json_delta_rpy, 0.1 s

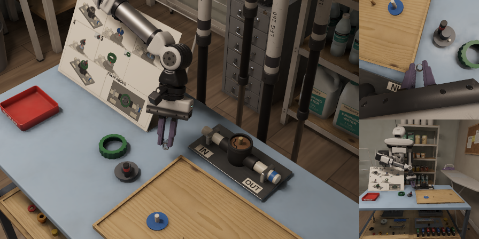R 647 211 73, 40 22 -89, 49 -87 0, 16. Base. Camera 1258 893 1018, -51 -52 -69, -71 70 -1

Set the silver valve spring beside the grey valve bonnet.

{"arm": {"position": {"x": 8.7, "y": -9.1, "z": -12.9}, "rotation": {"roll": 0.2, "pitch": 0.2, "yaw": -2.0}, "grip": 0.00}}
